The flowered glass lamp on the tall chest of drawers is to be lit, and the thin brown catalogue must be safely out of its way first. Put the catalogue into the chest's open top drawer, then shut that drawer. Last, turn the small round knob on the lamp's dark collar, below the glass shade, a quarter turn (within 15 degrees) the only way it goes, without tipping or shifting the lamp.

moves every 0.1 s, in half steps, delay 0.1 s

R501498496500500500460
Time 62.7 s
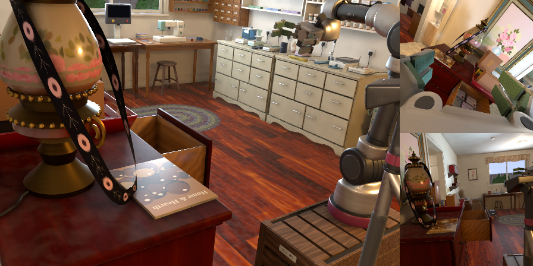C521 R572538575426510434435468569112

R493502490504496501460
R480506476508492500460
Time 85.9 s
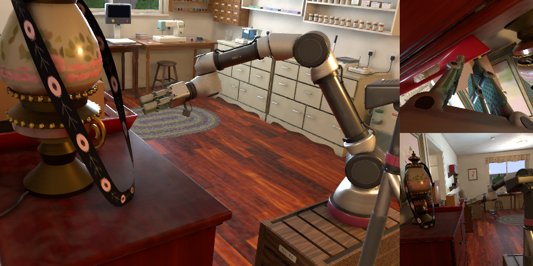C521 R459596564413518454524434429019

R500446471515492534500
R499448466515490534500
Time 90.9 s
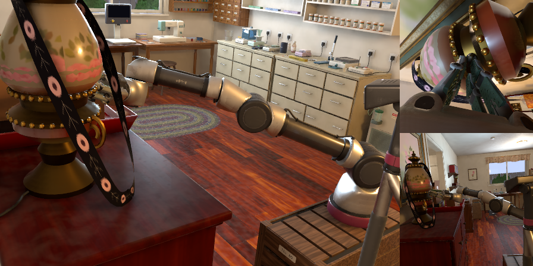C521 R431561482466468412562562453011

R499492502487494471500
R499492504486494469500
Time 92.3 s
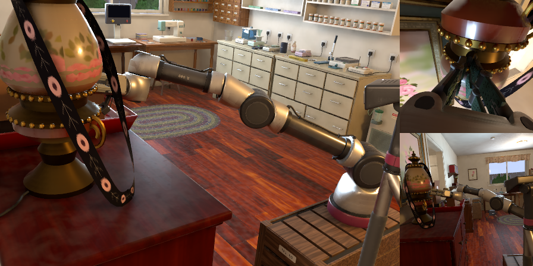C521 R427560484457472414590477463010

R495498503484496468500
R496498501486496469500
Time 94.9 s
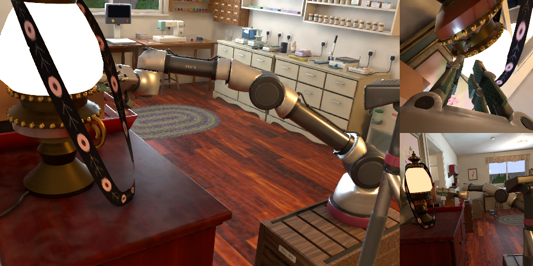C521 R434560501453474416569429483020

R571480564504494501540
R569482557502494501540
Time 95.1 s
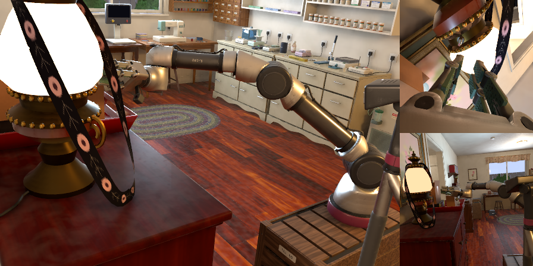C521 R442558508455475415569430484043

R556484543502496501540
R540488528502498499540
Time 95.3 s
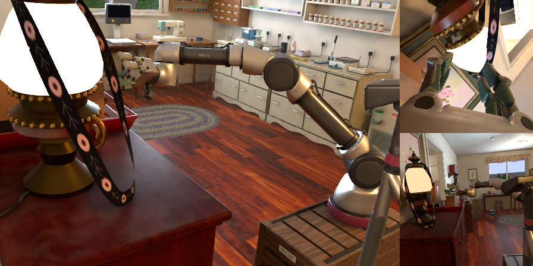C521 R448557513455475414569430485068

R521492512502498501540
R510496503500498500522
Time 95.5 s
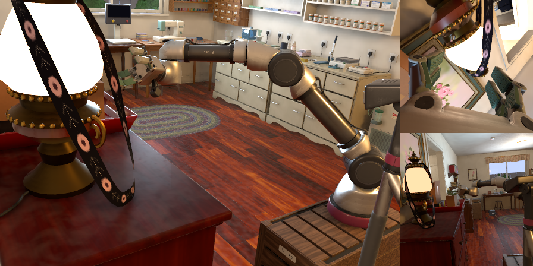C521 R450556515456475414569430484107

hold
hold
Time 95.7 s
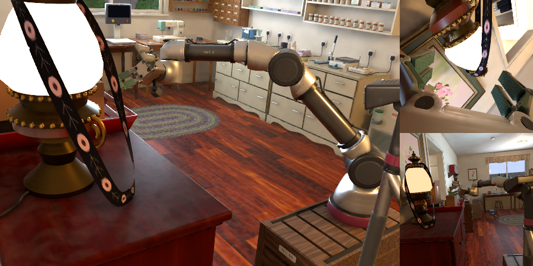C521 R450557515456475414569429485112

hold
hold
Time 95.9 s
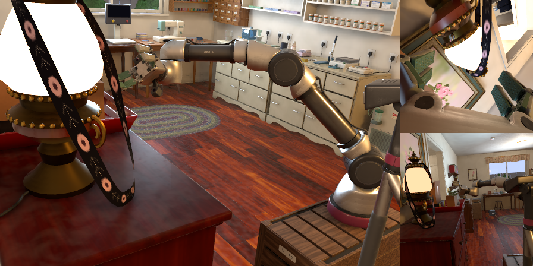C521 R450557515456475414569429485112

hold
hold
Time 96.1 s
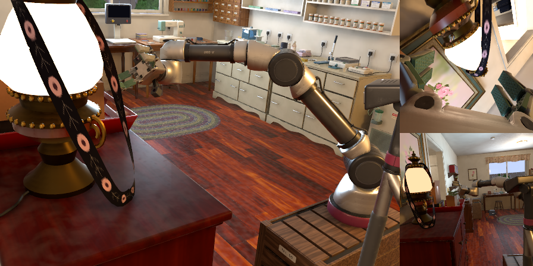C521 R450557515456475414569429485112

hold
hold
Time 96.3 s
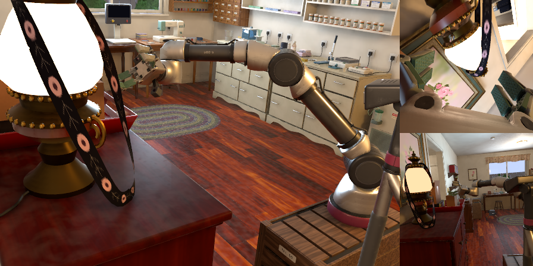C521 R450557515456475414569429485112

hold
hold
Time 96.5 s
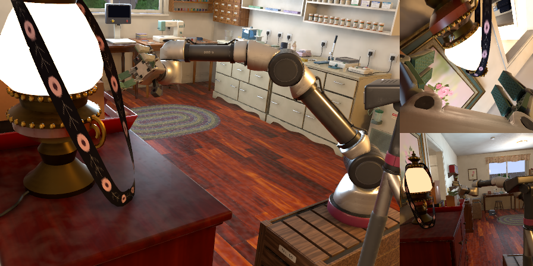C521 R450557515456475414569429485112

hold
hold
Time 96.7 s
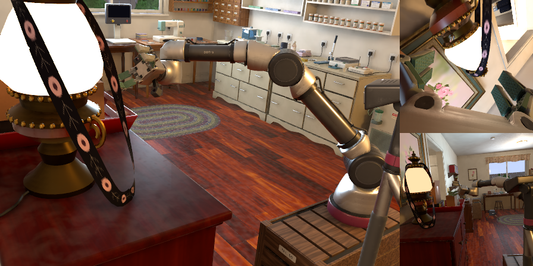C521 R450557515456475414569429485112

hold
hold
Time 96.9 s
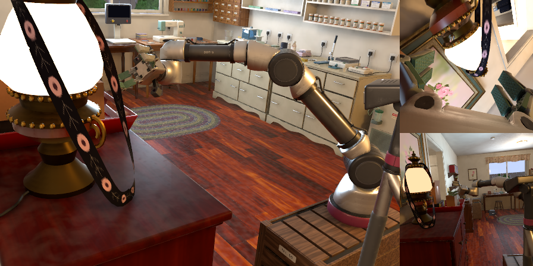C521 R450557515456475414569429485112

hold
hold
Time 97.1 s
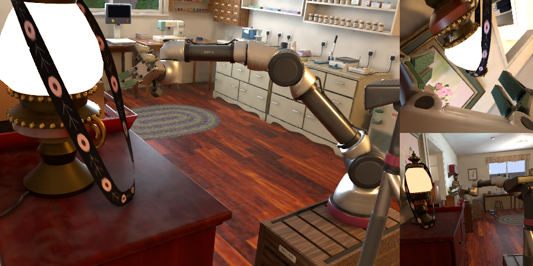C521 R450557515456475414569429485112

hold
hold
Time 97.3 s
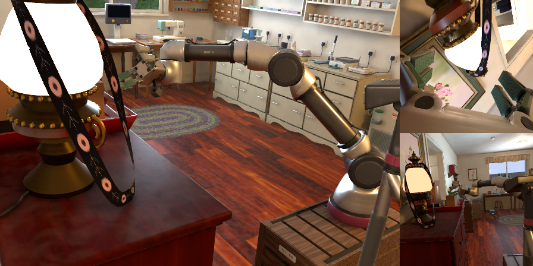C521 R450557515456475414569429485112

hold
hold
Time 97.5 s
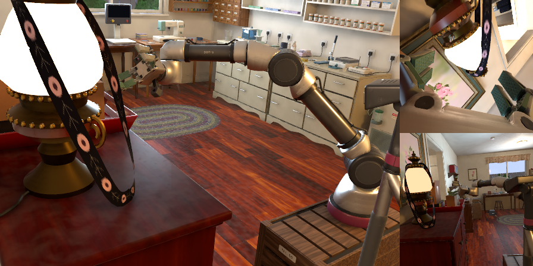C521 R450557515456475414569429485112

done
